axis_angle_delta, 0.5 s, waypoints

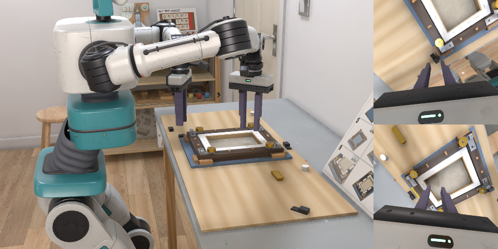R 493 -55 869, 0 0 -100, -73 68 1, 34. L 306 106 854, 0 0 -100, -46 -89 0, 34. Base. Camera 18 -1316 1350, 20 92 -33, 98 -22 -3

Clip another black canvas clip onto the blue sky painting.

right position: 5.5 -2.6 0.0; rotation: -0.01 0.00 1.00 56.5
left position: 0.0 -0.1 -0.4; rotation: 0.00 -0.01 -1.00 50.1
base: 0.0 0.0 0.0
